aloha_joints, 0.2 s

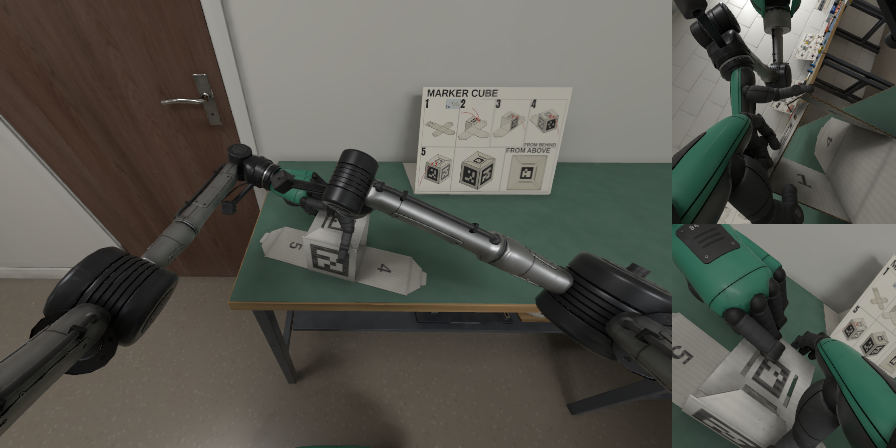R joints 70 24 -65 109 27 -104 77, 520 -27 898, 2 -1 -100, 97 -23 2, 96, tips 15 -29 113, 21 122 114, 4 123 115, -13 123 111, -29 119 90. L joints 68 12 -33 43 109 -100 -117, 571 22 895, 3 -70 -72, 63 57 -52, 28, tips 16 -17 107, 16 -77 107, 6 -44 75, -10 -40 67, -21 -39 60. Torso joints 207. Base. Head 0 34. Camera 162 0 1259, 72 0 -69, 0 -100 0
[1.185, 0.205, -0.575, 0.749, 1.905, -1.744, -2.044, 0.30, 0.016, -0.017, 0.107, 0.016, -0.077, 0.107, 0.006, -0.044, 0.075, -0.010, -0.040, 0.067, -0.021, -0.039, 0.060, 1.216, 0.411, -1.127, 1.906, 0.475, -1.822, 1.338, 1.00, 0.015, -0.029, 0.113, 0.021, 0.122, 0.114, 0.004, 0.123, 0.115, -0.013, 0.123, 0.111, -0.029, 0.119, 0.090, 0.207, 0.000, 0.000, 0.000, 0.001, 0.592]

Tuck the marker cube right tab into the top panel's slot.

[1.185, 0.205, -0.575, 0.749, 1.904, -1.743, -2.044, 0.29, 0.016, -0.018, 0.106, 0.016, -0.076, 0.107, 0.006, -0.044, 0.075, -0.010, -0.041, 0.066, -0.022, -0.039, 0.060, 1.216, 0.411, -1.127, 1.908, 0.475, -1.824, 1.339, 1.00, 0.015, -0.026, 0.115, 0.021, 0.120, 0.116, 0.004, 0.119, 0.117, -0.013, 0.121, 0.113, -0.028, 0.119, 0.090, 0.207, 0.000, 0.000, 0.000, 0.003, 0.592]
